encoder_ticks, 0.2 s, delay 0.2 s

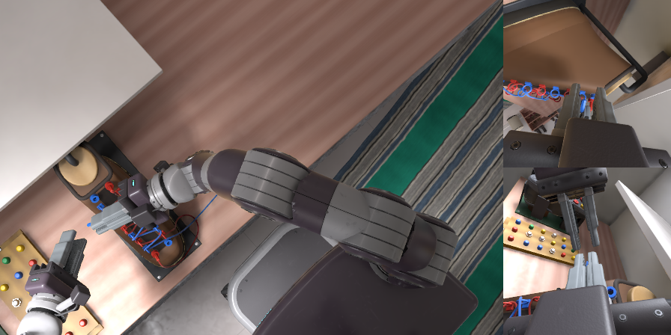R joints -22 38 30 93 -51 -63 -32, 484 163 1086, 36 89 -27, 71 -8 70, 5. L joints 28 33 26 97 -100 -59 152, 499 222 1076, 48 -71 -52, 70 -5 71, 20. Torso joints 813. Base. Camera 258 -5 2266, 8 -9 -99, -73 -69 0
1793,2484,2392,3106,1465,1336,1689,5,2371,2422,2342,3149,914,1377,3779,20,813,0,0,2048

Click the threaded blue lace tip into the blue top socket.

1710,2397,2424,3188,1738,1399,1667,0,2490,2429,2300,3125,787,1309,3825,20,813,0,0,2048
